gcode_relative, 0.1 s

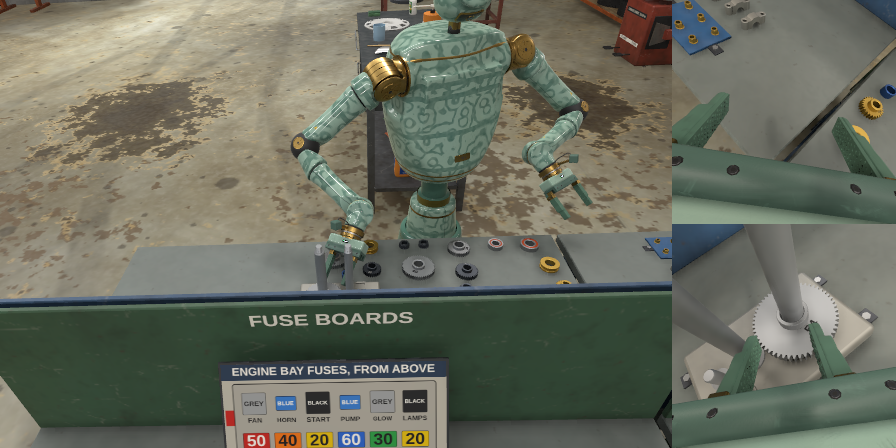R 348 -550 75, 51 -63 -59, -79 -61 -2, 52. L 437 231 127, 79 18 -58, 24 -97 2, 110. Base. Camera 1289 -891 1018, -75 28 -60, 39 92 -5

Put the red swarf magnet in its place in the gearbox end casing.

T1 G91 G1 X4.2 Y22.5 Z-0.8 A-0.2 B-0.1 C0.7 S51.5
